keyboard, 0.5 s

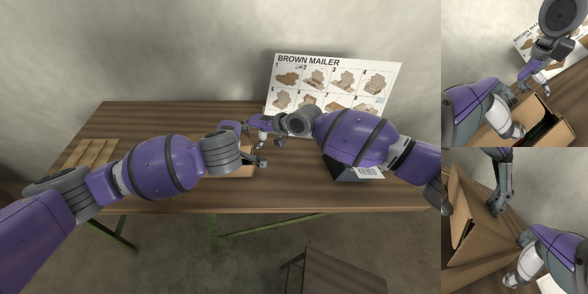R 111 454 447, -14 98 15, -65 -21 73, 58, tips 15 11 125, 20 85 125, 4 83 125, -13 83 122. L 36 394 359, 4 95 31, -12 31 -94, 50, tips 16 -13 124, 21 -78 125, 4 -78 125, -13 -74 122. Base. Head 0 48. Camera 1306, 0 74 67, 100 0 0

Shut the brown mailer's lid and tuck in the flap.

R> x2 index 1 -2 0 L> d2 f11 s33 k9 j1 x12 thumb 0 4 1 index 0 -1 1
